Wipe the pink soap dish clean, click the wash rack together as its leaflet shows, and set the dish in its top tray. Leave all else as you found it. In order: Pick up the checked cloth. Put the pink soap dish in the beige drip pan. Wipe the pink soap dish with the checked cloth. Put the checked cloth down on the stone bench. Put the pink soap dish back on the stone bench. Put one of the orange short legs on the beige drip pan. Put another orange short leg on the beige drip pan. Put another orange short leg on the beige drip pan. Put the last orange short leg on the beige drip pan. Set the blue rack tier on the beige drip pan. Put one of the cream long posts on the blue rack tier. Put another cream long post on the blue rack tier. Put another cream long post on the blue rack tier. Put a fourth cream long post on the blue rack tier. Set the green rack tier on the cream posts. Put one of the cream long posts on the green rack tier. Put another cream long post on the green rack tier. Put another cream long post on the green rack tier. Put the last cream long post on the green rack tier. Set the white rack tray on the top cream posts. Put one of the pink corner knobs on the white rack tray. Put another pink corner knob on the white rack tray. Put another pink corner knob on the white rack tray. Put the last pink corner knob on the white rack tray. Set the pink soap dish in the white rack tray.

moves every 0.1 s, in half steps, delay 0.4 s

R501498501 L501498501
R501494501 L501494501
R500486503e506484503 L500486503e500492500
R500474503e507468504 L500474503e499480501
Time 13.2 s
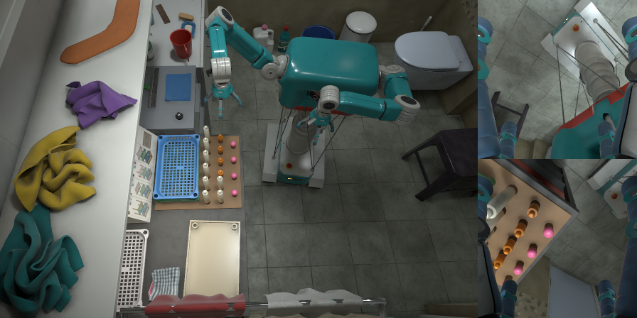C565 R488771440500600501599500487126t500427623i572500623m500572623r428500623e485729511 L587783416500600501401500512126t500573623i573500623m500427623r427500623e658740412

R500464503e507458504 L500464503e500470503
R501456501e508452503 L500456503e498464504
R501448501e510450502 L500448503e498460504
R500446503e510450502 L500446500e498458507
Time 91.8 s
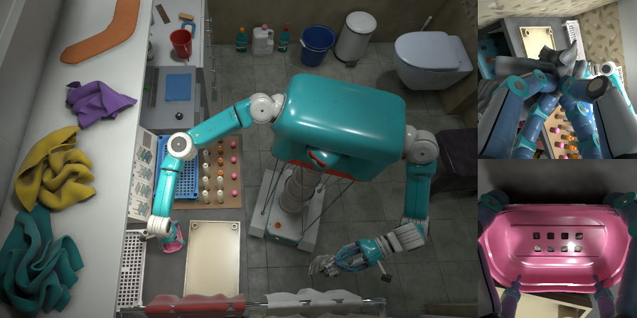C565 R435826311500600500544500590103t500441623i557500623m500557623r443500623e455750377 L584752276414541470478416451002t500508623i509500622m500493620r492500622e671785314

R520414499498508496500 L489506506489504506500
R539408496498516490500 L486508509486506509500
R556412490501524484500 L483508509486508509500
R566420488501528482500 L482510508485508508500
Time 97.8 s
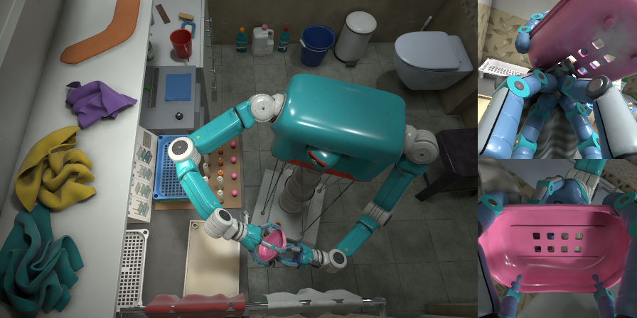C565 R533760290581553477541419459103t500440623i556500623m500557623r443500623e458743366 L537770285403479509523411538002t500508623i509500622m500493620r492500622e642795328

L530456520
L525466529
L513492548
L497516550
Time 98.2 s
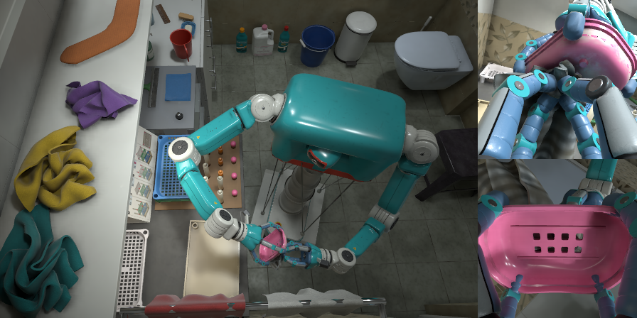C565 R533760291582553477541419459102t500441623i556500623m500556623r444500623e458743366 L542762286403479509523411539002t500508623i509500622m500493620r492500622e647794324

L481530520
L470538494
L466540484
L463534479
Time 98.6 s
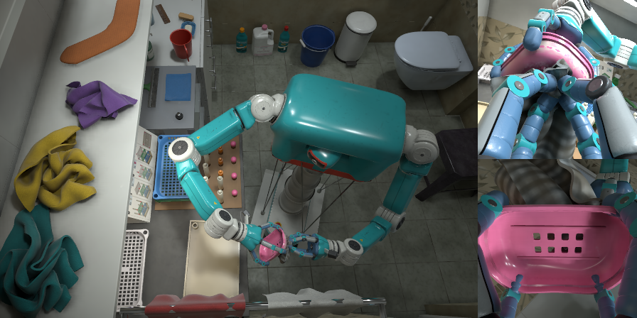C565 R533761291582553477541419459102t500441623i556500623m500556623r444500623e458743367 L547757293403479509523411539002t500508623i509500622m500493620r492500622e654795325

L465528467
L475514468
L500486489
L522464512
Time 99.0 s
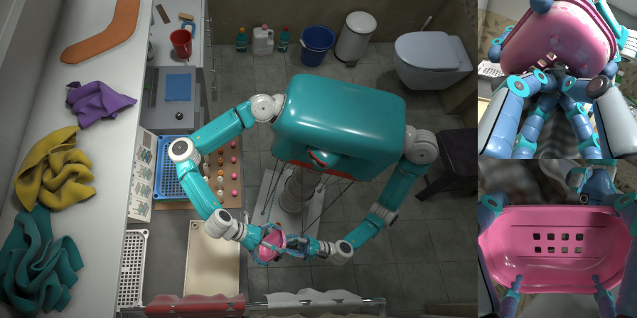C565 R533761291582553477541419459102t500441623i556500623m500556623r444500623e458743366 L541766292403479509523411538002t500508623i509500622m500493620r492500622e649797328

L532454522
L530452523
L529454522
L519468515
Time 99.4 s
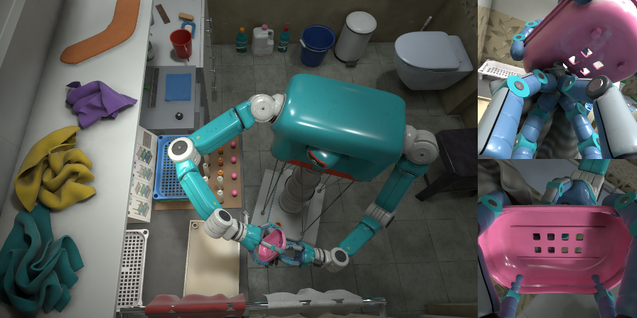C565 R533760290582553477541419459102t500441623i556500623m500556623r444500623e458743366 L538768287403479509523411538002t500508623i509500622m500493620r492500622e644795327

L496500502
L477520492
L481516494
hold
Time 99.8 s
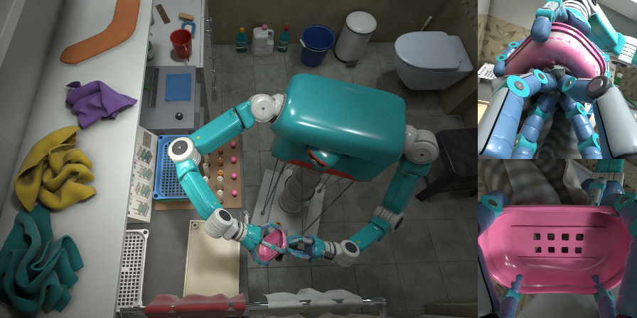C565 R533760291582553477541419459102t500441623i556500623m500556623r444500623e458743366 L545758291403479509523411539002t500508623i509500622m500493620r492500622e652795325

hold
Rt500520500i473500498m500473498r527500498
hold
hold
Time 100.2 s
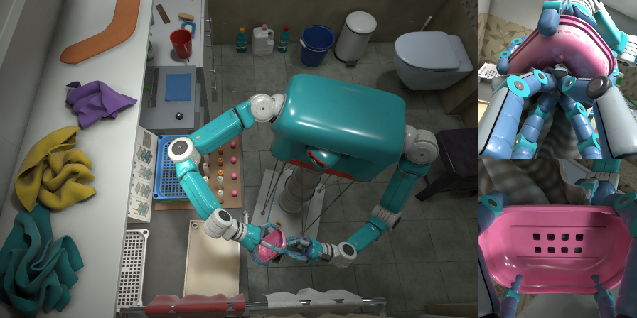C565 R533761290582553477541419459102t500441623i556500623m500556623r444500623e458743367 L543761290403479509523411539002t500508623i509500622m500493620r492500622e650795325

hold
hold
hold
hold
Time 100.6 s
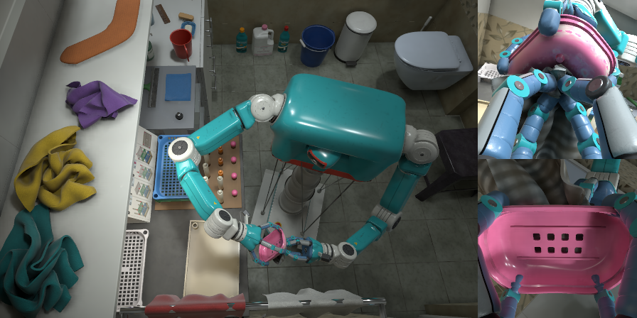C565 R533761291582553477541419459101t500441623i555500623m500556623r444500623e458743367 L543761290403479509523411539002t500508623i509500622m500493620r492500622e650795325

hold
hold
hold
hold
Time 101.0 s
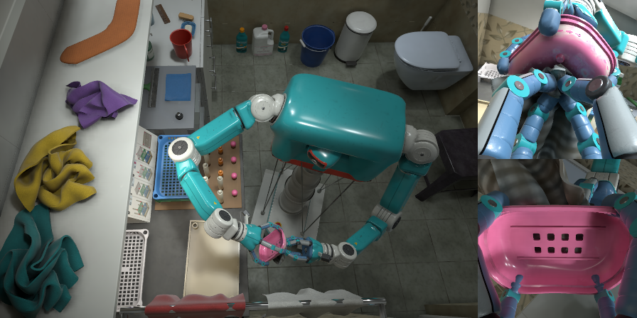C565 R533761291582553477541419459101t500441622i555500623m500556623r444500623e458743367 L543761290403479509523411539002t500508623i509500622m500493620r492500622e650795325

hold
hold
hold
hold
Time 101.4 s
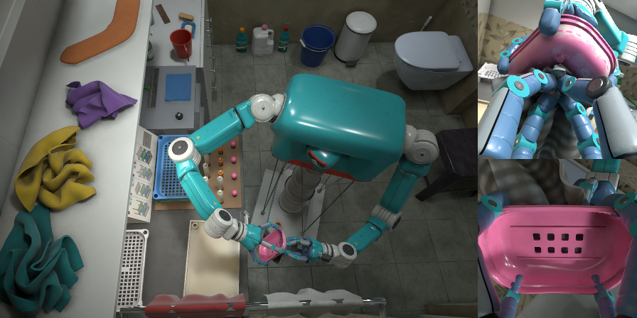C565 R533761291582553477541419459101t500441622i555500623m500556623r444500623e458743367 L543761290403479509523411539002t500508623i509500622m500493620r492500622e650795325

hold
hold
hold
hold
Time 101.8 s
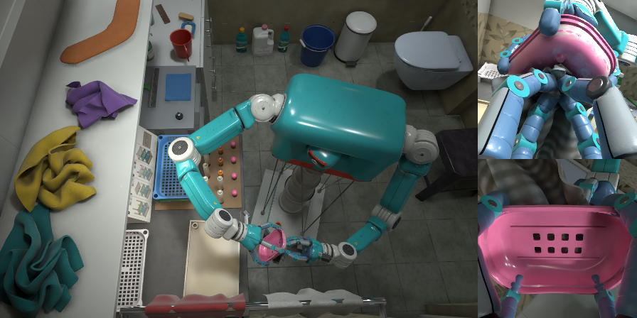C565 R533760291582553477541419459101t500441622i555500623m500556623r444500623e458743367 L543761290403479509523411539002t500508623i509500622m500493620r492500622e650795325

hold
hold
hold
hold
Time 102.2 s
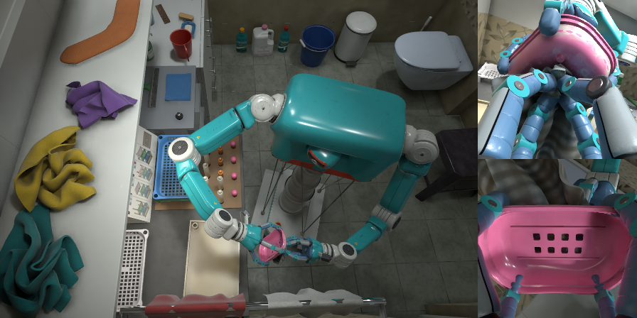C565 R533760291582553477541419459101t500441622i555500623m500556623r444500623e458743367 L543761290403479509523411539002t500508623i509500622m500493620r492500622e650795325

hold
hold
hold
hold
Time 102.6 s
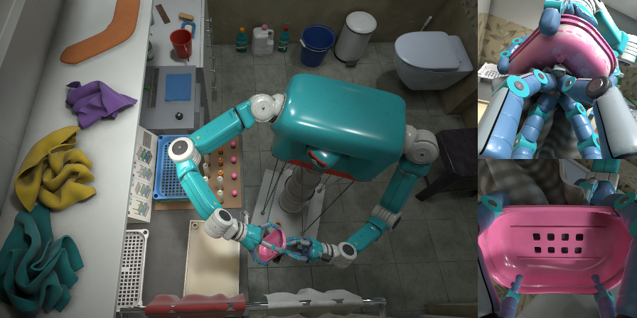C565 R533760291582553477541419459101t500441622i555500623m500556623r444500623e458743367 L543761290403479509523411539002t500508623i509500622m500493620r492500622e650795325

hold
hold
hold
hold
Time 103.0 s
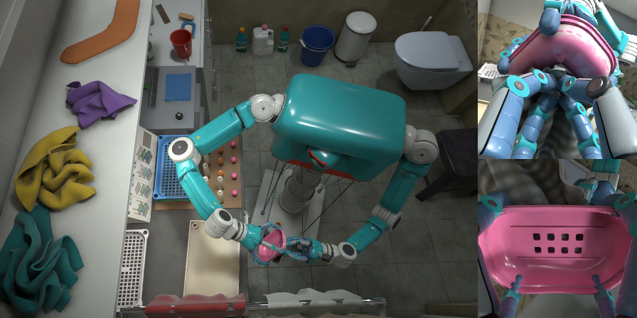C565 R533760291582553477541419459101t500441622i555500623m500556623r444500623e458743366 L543761290403479509523411539002t500508623i509500622m500493620r492500622e650795325

L516504501497500497500
L532508498498498493500
L530496503501492482500
L519478512501490473500
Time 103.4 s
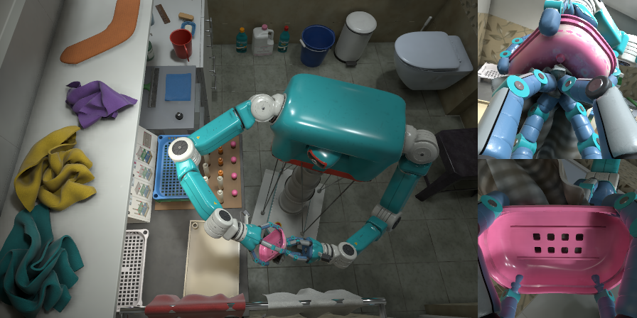C565 R533760291582553477541419459101t500441622i555500623m500556623r444500623e458743366 L543761290403479509523411539002t500508623i509500622m500493620r492500622e650795325

L512468517499488472500e546458448
L512466517499488469500e526462458
L512466517500488470500e506470467
L513466515500486470500
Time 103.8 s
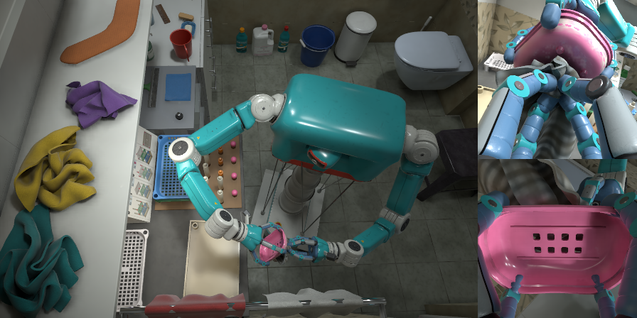C565 R533761291582553477541419459101t500441622i556500623m500556623r444500623e458743366 L548761290401489506513409540002t500508623i509500622m500493620r492500622e657794323

L512466514499486469500
L509466514499486469500
L505468515500486470500
L498470514501486473500
